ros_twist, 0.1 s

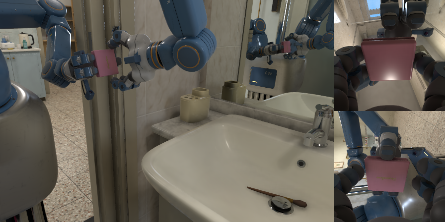R 325 -188 1113, -21 95 -21, 4 -21 -98, 67, tips 0 -45 114, 15 45 115, -15 44 115. L 300 -156 1109, 18 -95 24, 98 19 0, 58, tips 0 41 115, 15 -40 117, -15 -40 117. Camera -6 -704 1196, 66 67 -33, 72 -69 2

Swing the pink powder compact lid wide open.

right_twist: {linear: {x: 0.020, y: -0.010, z: -0.019}, angular: {x: 0.37, y: 0.08, z: 0.04}}
right_gripper: {position: 0.047}
right_thumb: {thumb_x: 0.000, thumb_y: -0.014, thumb_z: 0.016}
right_index: {index_x: 0.000, index_y: 0.009, index_z: 0.015}
right_middle: {middle_x: 0.000, middle_y: 0.015, middle_z: 0.015}
left_twist: {linear: {x: 0.000, y: 0.000, z: 0.000}, angular: {x: 0.00, y: 0.00, z: 0.00}}
left_gripper: {position: 0.043}
left_thumb: {thumb_x: 0.000, thumb_y: 0.000, thumb_z: 0.000}
left_index: {index_x: 0.000, index_y: 0.000, index_z: 0.000}
left_middle: {middle_x: 0.000, middle_y: 0.000, middle_z: 0.000}
